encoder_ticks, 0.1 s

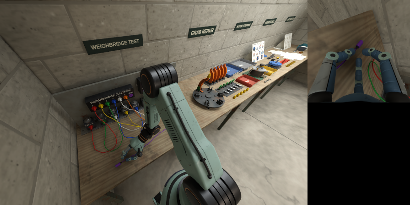R joints 1 43 131 -96 -55 61, 324 196 890, -5 81 -58, 84 35 41, 21, tips 0 -18 147, 15 9 146, -16 9 146. Torso joints 310. Base. Camera 40 167 1567, 62 -38 -69, -52 -85 0
2062,2536,3534,956,1424,2745,21,0,-18,147,15,9,146,-16,9,146,310,0,0,2048

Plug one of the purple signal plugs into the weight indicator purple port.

2052,2537,3536,969,1426,2741,21,0,-19,146,16,10,146,-16,10,147,310,0,0,2048
